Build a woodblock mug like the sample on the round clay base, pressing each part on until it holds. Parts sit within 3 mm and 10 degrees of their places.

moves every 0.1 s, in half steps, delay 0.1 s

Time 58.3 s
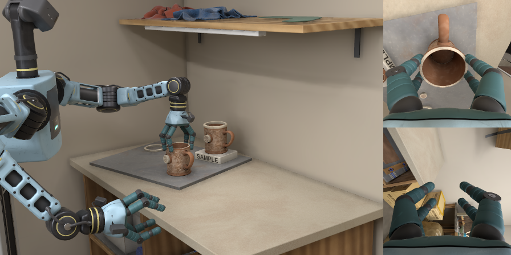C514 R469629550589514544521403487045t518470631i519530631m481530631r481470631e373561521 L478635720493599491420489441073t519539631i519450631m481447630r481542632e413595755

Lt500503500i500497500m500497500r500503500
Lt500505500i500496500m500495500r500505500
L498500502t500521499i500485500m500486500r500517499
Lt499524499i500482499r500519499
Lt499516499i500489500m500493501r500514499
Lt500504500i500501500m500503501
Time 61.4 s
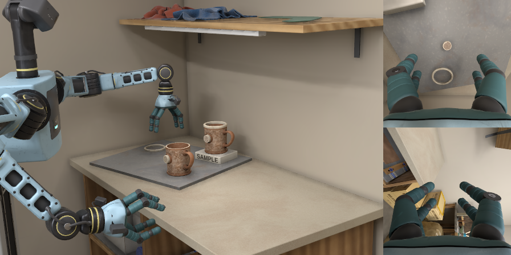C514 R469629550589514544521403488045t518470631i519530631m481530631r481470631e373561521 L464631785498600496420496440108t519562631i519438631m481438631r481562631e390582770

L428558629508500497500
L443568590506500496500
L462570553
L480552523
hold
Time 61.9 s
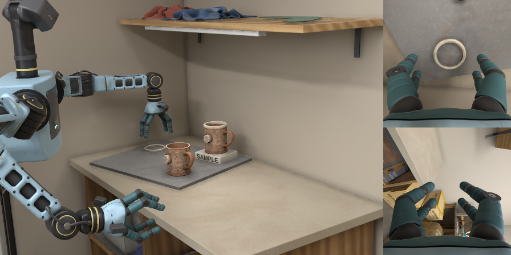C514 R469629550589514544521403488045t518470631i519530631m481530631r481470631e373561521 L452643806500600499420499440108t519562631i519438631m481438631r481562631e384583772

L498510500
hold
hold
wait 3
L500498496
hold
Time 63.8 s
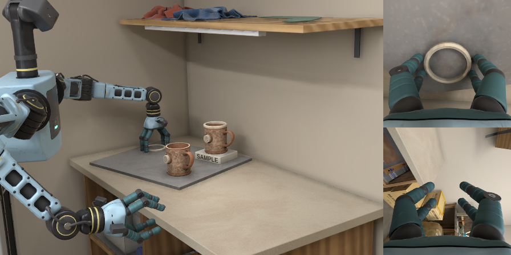C514 R469629550589514544521403488045t518470631i519530631m481530631r481470631e373561521 L451656804500600501420500440090t519555632i519449633m481448633r481553633e384586771

Li500491497m500491497r500507497
Li500494498m500494498r500508497
L498502500t500489500i500509500m500510500r500492499
Lt500494501i500510502m500509502r500491502
Lt500487501i500520502m500520502r500480502
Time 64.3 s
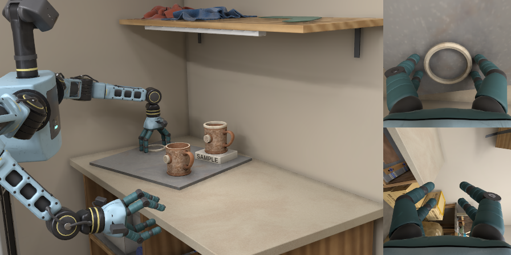C514 R469629550589514544521403488045t518470631i519530631m481530631r481470631e373561521 L451657804500600500420500440092t519554631i519446631m481446631r481554631e384586771

Lt500482501i500527500m500527500r500472500
L500490500i500525499
L500470500t500485500m500524498r500474498
L505444482i500523498
L516420451r500475499
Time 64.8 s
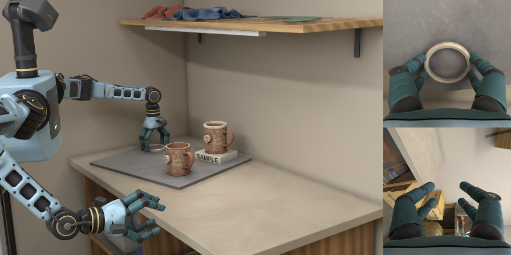C514 R469629550589514544521403488045t518470631i519530631m481530631r481470631e373561521 L451654804500600501420501440079t519548632i519453632m481452632r481549632e383585772

L527412414i500524498
L537418385
L545428365
L548436353e533500495
L550440349e547506490
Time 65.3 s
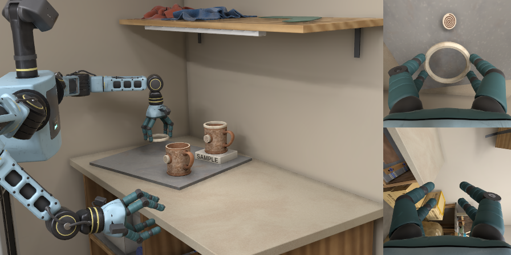C514 R469629550589514544521403488045t518470631i519530631m481530631r481470631e373561521 L458639784501600501420501440079t519548632i519453632m481452632r481549632e383582772

L550444345e559508485
L548446345498502500500e568512479
L548446345e578512472
L548446345
L546446347
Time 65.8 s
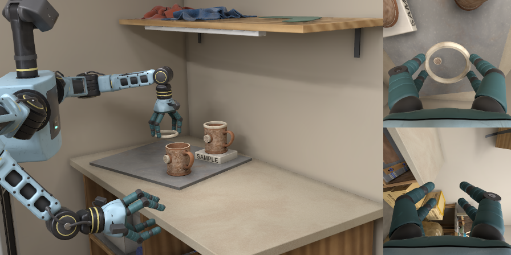C514 R469629550589514544521403488045t518470631i519530631m481530631r481470631e373561521 L469628753500600501420501440079t519548632i519453632m481452632r481549632e396584768

L544454349
L542468353
L534494378e572498451
L520526419500502500500e540496471
L507536460
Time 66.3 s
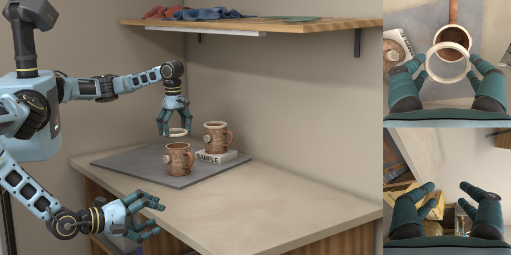C514 R469629550589514544521403487045t518470631i519530631m481530631r481470631e373561521 L478621724500600501420501440079t519548632i519453632m481452632r481549632e413585758

L499530488
hold
hold
hold
hold
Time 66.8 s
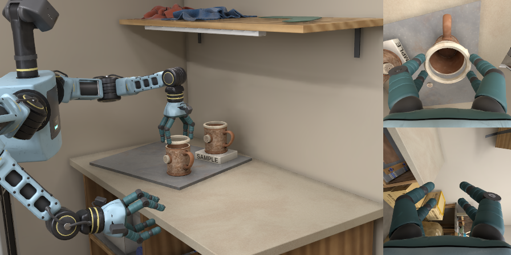C514 R469629550589514544521403488045t518470631i519530631m481530631r481470631e373561521 L478626721500600501419501441079t519548632i519453632m481452632r481549632e413586758

hold
hold
L498498504
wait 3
L498500502
L498504502498500500500
L500508502
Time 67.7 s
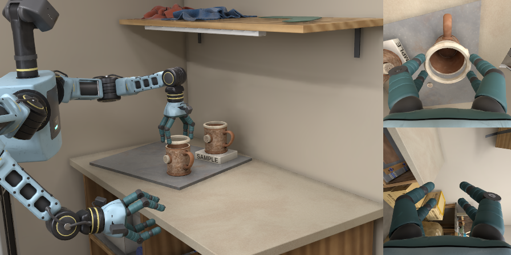C514 R469629550589514544521403487045t518470631i519530631m481530631r481470631e373561521 L478626722500600501419501441079t519548632i519453632m481452632r481549632e413586758

L500510502
L500510502
L500510502
L498510502498500500500
L498512502
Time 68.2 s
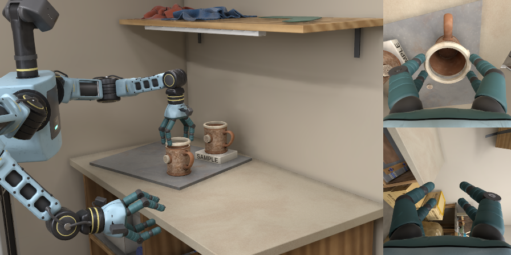C514 R469629550589514544521403487045t518470631i519530631m481530631r481470631e373561521 L479628722500600500419500441079t519548632i519453632m481452632r481549632e412587758

L498514502
L498514500
L498514500
L498514500
L498518502
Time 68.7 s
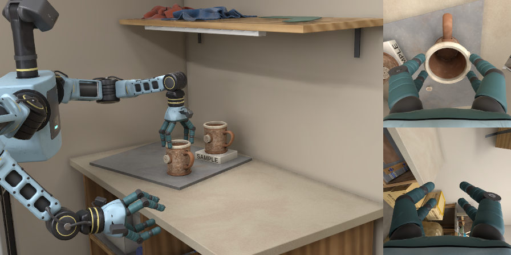C514 R469629550589514544521403487045t518470631i519530631m481530631r481470631e373561521 L479630722500600499419500441079t519548632i519453632m481452632r481549632e412588758

L498522502
L498526502
L498532502
L500534502
L500534502
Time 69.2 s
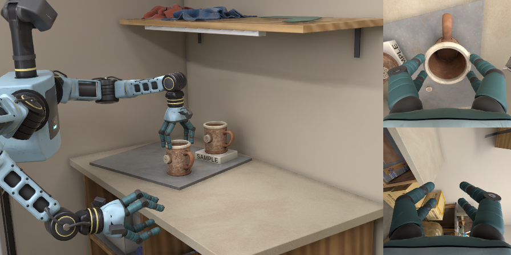C514 R468629549589513544521403487045t518470631i519530631m481530631r481470631e374561521 L479631722501600500419501441079t519547631i519452632m481451631r481548632e412588758

L502502504500500500500
L502502504500500502500
hold
Li500523499m500523500
hold
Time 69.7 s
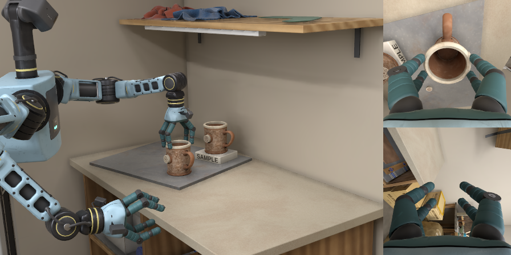C514 R469629550589514544521403487045t518470631i519530631m481530631r481470631e373561521 L479631722500600500419500441079t519548631i519453632m481452631r481548632e412588758

hold
L500500502
hold
hold
hold
L498500502
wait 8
Lt500491500i500515500m500515500r500484500
L498502502t500498500i500503500m500503500r500496500
L498504502t500502500i500498500m500498500r500502500
Lt500503500i500496500m500496500r500503500
L498504500t500506500i500493500m500494500r500506500
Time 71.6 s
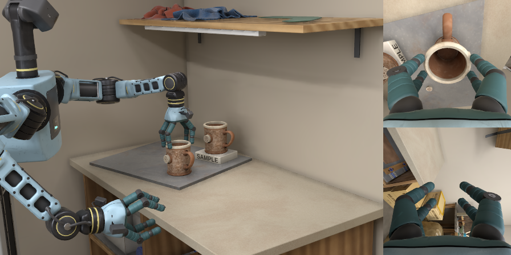C514 R469629550589514544521403487045t518470631i519530631m481530631r481470631e373561521 L479631722500600500419500441083t519550631i519451631m481450631r481550631e412588758

Lt499512500i500488500m500489500r500511500
Lt499510500i500491500m500492500r500509500
Lt499505500r500505500
hold
L498498502t500499500
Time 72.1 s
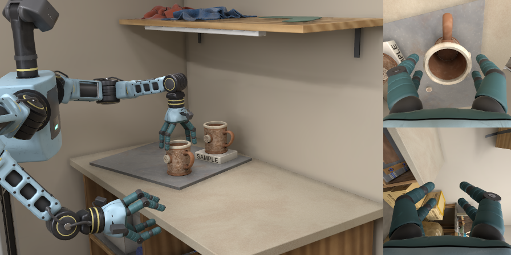C514 R469629550589514544521403487045t518470631i519530631m481530631r481470631e373561521 L479631722500600499419500441105t518561631i519440631m481440631r481561631e412588758

L498496502
L498492502
L498482502
L498462502
L490442503
L467426509
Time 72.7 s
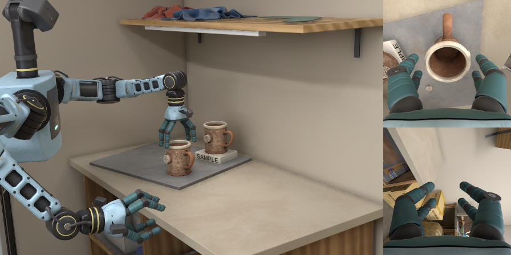C514 R469629550589514544521403487045t518470631i519530631m481530631r481470631e373561521 L479627722500600499419500441104t519560631i519440631m481440631r481561631e412586758

L446422518
L434434521e461466533
L436454521e457468533
L455476515500500502500e468474524
L475490508
